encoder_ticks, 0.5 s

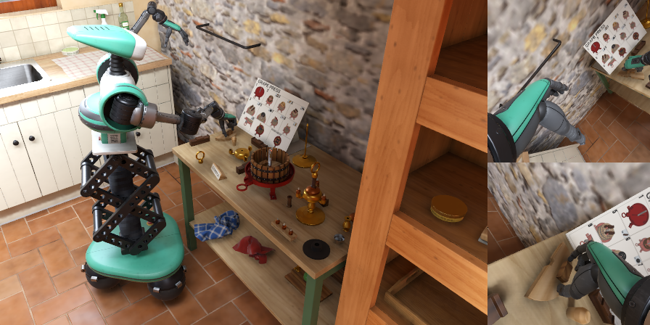R joints 73 -3 -92 58 36 -47 35, 578 156 775, 19 -12 -97, 75 66 6, 37, tips 15 11 124, 15 82 125, 6 43 74, -10 41 66, -21 39 60. L joints -1 81 56 109 88 -102 12, 377 461 1192, 0 0 -100, -100 0 0, 96, tips 15 12 123, 21 -106 124, 4 -106 125, -13 -107 122, -28 -104 102. Torso joints 245. Base. Camera 40 -1794 1889, 25 80 -55, 95 -31 -1
2879,2010,1004,2708,2452,1516,2452,37,15,11,124,15,82,125,6,43,74,-10,41,66,-21,39,60,2036,2971,2690,3289,3045,883,2184,96,15,12,123,21,-106,124,4,-106,125,-13,-107,122,-28,-104,102,245,0,0,2048

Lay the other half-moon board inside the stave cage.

2878,2010,1004,2708,2451,1517,2453,27,16,16,124,15,74,125,6,44,74,-10,41,65,-21,39,60,2035,2971,2690,3288,3045,883,2184,96,15,12,123,21,-106,124,4,-106,125,-13,-107,122,-28,-104,102,245,0,0,2048
